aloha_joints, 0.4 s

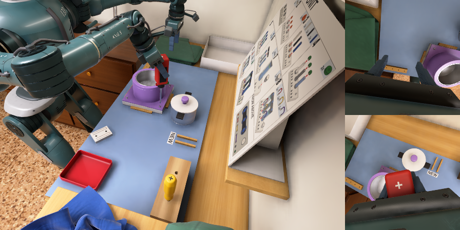R joints 106 14 -94 99 82 -68 54, 475 77 221, 40 30 -86, 59 -81 0, 42. L joints 87 69 -75 102 92 -102 33, 435 369 180, -1 0 -100, 0 -100 0, 76. Torso joints 390. Base. Camera 661 -544 654, -15 68 -71, 96 28 7
[1.526, 1.203, -1.316, 1.777, 1.601, -1.789, 0.573, 0.69, 1.850, 0.237, -1.636, 1.732, 1.425, -1.191, 0.938, 0.38, 0.390, 0.000, 0.000, 0.000]

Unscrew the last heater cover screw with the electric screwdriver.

[1.525, 1.204, -1.316, 1.778, 1.601, -1.788, 0.573, 0.69, 1.847, 0.240, -1.666, 1.754, 1.407, -1.164, 0.962, 0.29, 0.391, 0.000, 0.000, 0.000]
